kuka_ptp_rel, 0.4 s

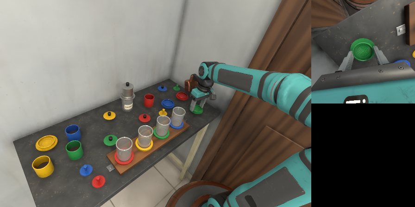R joints 16 -12 123 0 69 -16, 490 -123 31, 0 0 -100, 0 100 0, 59. Camera 32 492 613, 62 -46 -63, -51 -85 12

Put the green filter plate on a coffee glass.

PTP_REL {A1 -5.97, A2 -3.60, A3 -3.76, A4 -0.02, A5 7.36, A6 5.98}
GRIP(49.0)
